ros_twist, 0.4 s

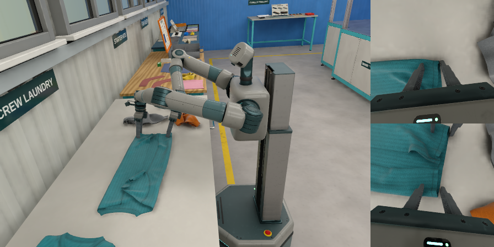R 515 -103 822, 34 4 -94, 1 -100 -4, 51. L 706 -108 821, 17 5 -98, 1 -100 -5, 51. Base. Camera 287 1347 1632, 7 -89 -46, -100 -5 -6

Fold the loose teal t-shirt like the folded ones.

right_twist: {linear: {x: 0.003, y: 0.001, z: -0.007}, angular: {x: 0.00, y: 0.00, z: 0.00}}
right_gripper: {position: 0.051}
left_twist: {linear: {x: 0.000, y: 0.000, z: -0.010}, angular: {x: 0.00, y: 0.00, z: 0.00}}
left_gripper: {position: 0.051}
cmd_vel: {linear: {x: 0.000, y: 0.000}, angular: {z: 0.000}}
